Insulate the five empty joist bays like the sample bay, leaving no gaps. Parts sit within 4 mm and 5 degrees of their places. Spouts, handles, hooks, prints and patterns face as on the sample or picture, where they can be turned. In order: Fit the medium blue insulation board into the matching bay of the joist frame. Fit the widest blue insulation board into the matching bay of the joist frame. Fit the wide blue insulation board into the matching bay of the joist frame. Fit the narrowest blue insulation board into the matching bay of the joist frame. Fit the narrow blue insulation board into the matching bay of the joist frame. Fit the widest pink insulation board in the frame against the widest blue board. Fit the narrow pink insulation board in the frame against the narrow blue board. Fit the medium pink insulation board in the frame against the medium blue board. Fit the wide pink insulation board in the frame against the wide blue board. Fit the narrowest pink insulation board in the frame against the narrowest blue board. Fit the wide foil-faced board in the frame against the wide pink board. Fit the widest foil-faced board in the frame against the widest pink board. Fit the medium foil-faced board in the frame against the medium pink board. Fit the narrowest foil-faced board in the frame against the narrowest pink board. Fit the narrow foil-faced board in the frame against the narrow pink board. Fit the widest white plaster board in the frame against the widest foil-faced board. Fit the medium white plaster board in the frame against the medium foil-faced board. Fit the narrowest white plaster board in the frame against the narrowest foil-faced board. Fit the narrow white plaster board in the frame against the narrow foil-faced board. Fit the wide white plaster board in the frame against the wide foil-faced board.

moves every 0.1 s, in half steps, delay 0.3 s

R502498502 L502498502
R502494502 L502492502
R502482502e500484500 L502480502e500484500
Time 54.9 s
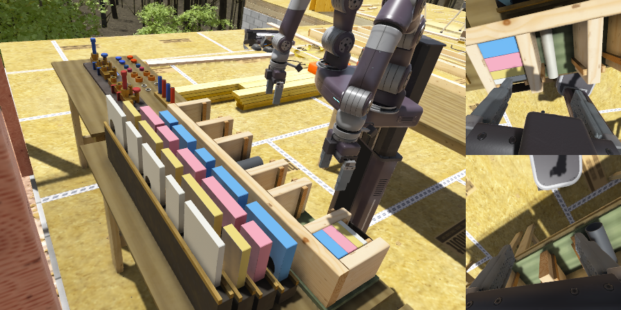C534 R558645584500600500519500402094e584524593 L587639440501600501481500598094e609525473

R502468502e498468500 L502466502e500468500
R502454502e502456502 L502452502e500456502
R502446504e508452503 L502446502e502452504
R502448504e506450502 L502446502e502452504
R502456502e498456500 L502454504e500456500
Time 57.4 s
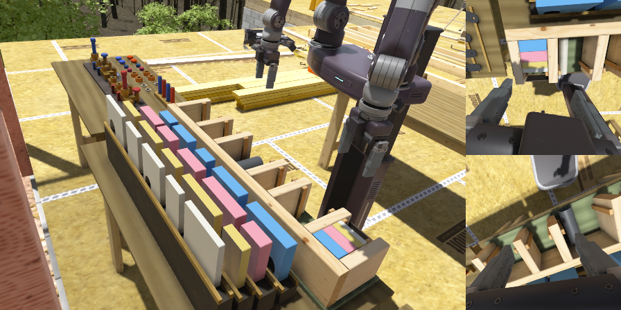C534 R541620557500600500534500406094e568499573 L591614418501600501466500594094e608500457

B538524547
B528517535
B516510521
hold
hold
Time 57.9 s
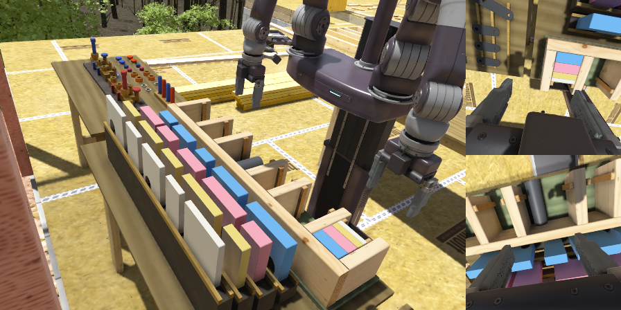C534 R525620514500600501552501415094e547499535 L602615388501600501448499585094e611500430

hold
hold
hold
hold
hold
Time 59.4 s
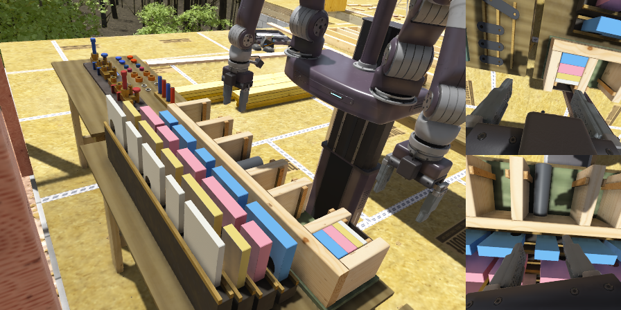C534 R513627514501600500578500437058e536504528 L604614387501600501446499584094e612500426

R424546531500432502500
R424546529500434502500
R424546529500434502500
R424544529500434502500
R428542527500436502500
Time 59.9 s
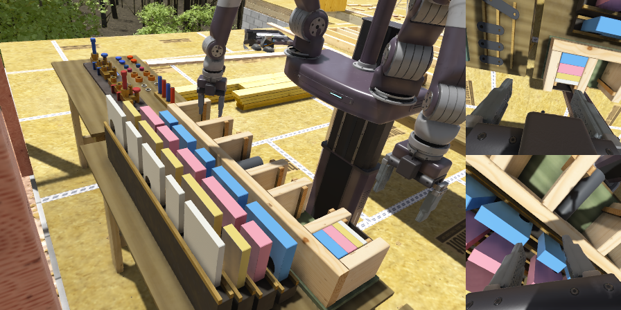C534 R493639521502600500600498493058e520517531 L604614387501600501446500584094e613500426

R436538526500442502500
R453526519500458504500
R471516512500474504500
R486506507500488502500
hold
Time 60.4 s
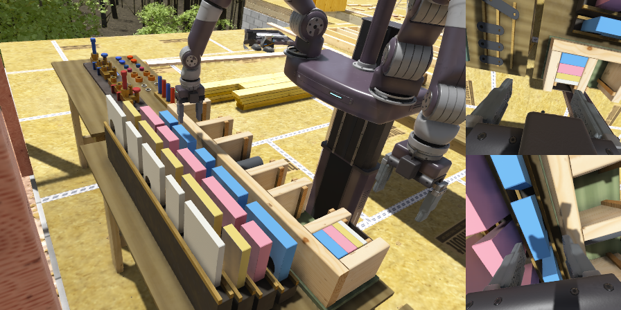C534 R475650528502600500588498547058e508531536 L603614387501600501446500584094e613500426

hold
hold
hold
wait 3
R497526492
R495556484498500502500
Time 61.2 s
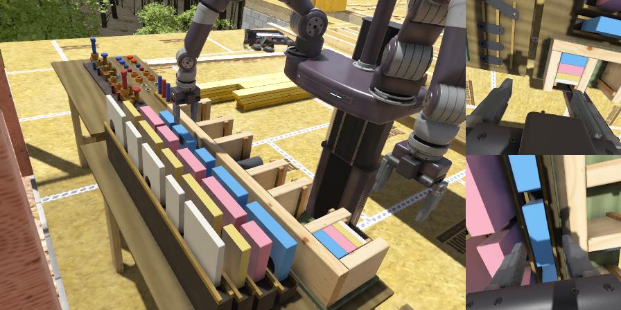C534 R472652529501600501584499554058e506534537 L603614387501600501446500584094e613500426

R495568488
R498560496
R500538500
R502516502
R500504502
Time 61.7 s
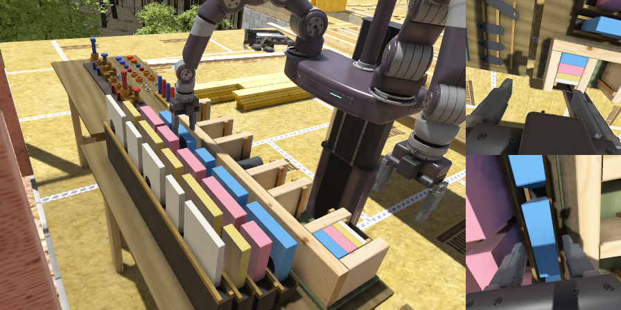C534 R471661526500600500584500554058e503543535 L604614387501600501446500584094e613500426

R502500502
hold
R500498502500500500474
hold
hold
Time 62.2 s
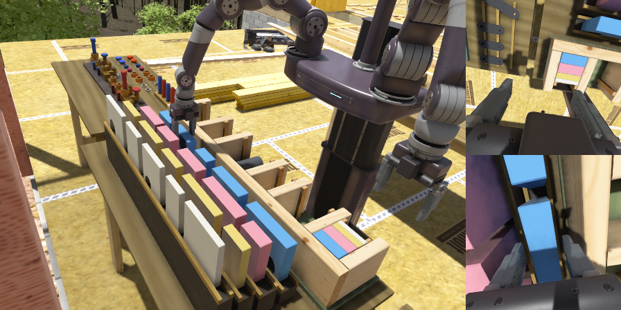C534 R471667526500600500584500554058e502548535 L604614387501600501446500584094e613500426

hold
R502496500
R502482500500500500494
R504460500
R508430495
R513404491
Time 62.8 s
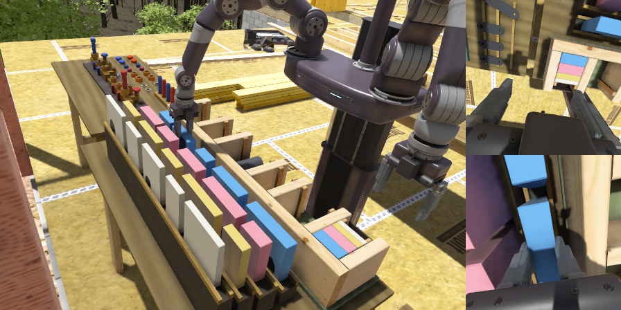C534 R471666526500600500584500554036e502548535 L603614387501600501446500584094e613500426

R519390487
R523388484
R521392483
R523404480
R536432470
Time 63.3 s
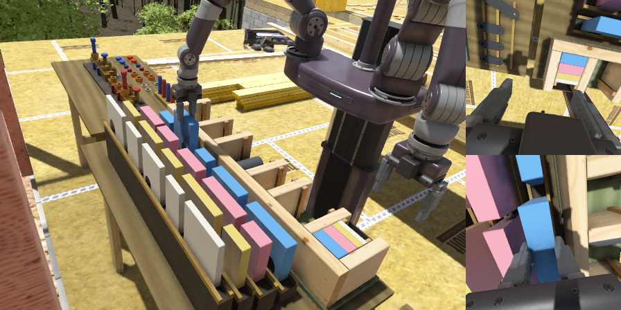C534 R473648524499600500584501553036e508530534 L603614387501600501446500584094e613500426

R551462456
R570486439
R581496428
R587498424
R589498424
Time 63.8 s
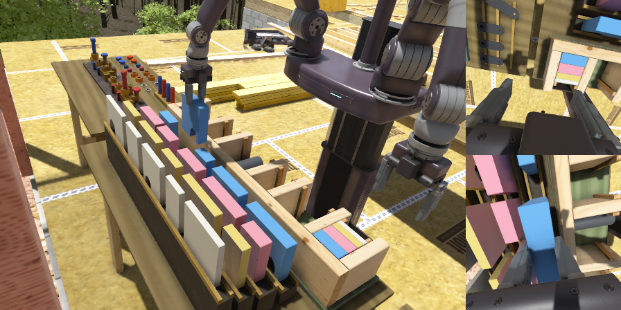C534 R483627515499600500585500553036e519513532 L603614387501600501446500584094e613500426

R589500424
R587502424
R587504424
R587508424
R587512426
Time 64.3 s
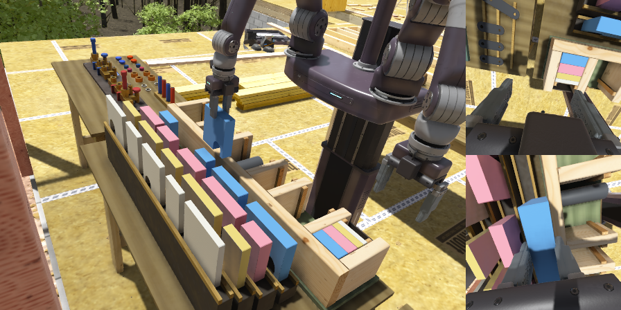C534 R503627497499600501585500553036e531510519 L604614387501600501446500584094e613500426

R587512426
R587512424
R587512424
R587512424
R587512424
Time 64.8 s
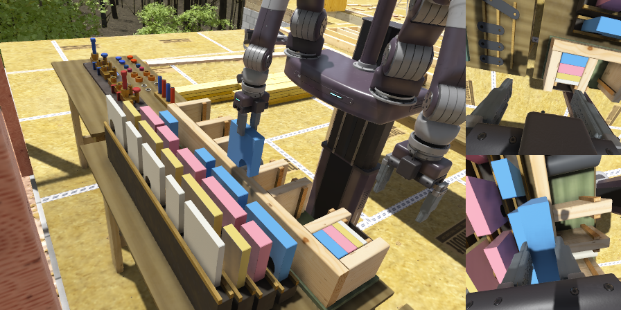C534 R527629475499600501585500553036e544512506 L604614387501600501446500584094e612500426

R587512424
R585510424
R581510428
R574510435
R555508452
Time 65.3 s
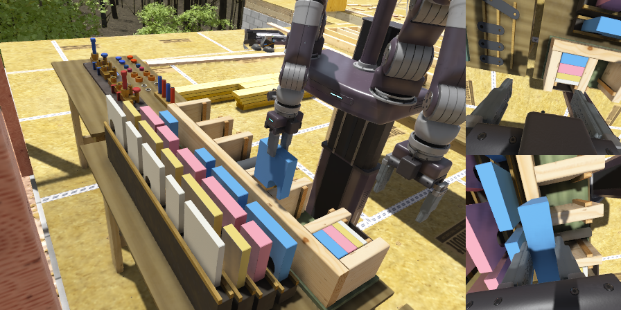C534 R550633454499600501585500553036e558517494 L604614387501600501446500584094e612500426

R536504470
R517502487
hold
hold
hold
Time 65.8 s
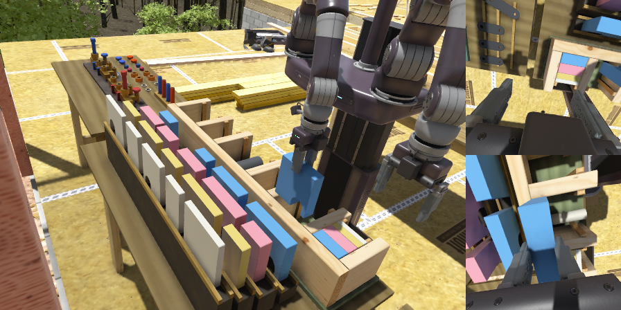C534 R564635441500600500584500554036e567524487 L604614386501600501446500584094e612500426

R502498502
hold
R502502504
R504512506498500502500
R507520508
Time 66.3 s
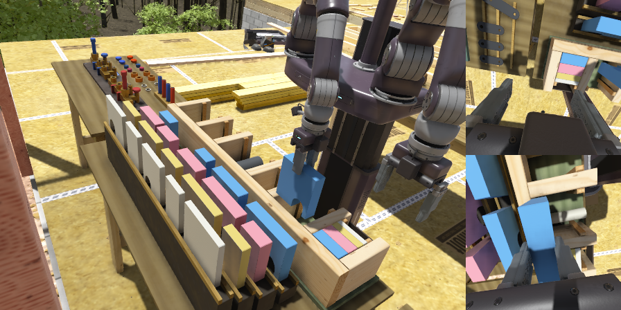C534 R564635441500600500584500554036e568525486 L604614387501600501446499584094e612500426

R504522506
R500522502
R500524502
R500532504
R498544502
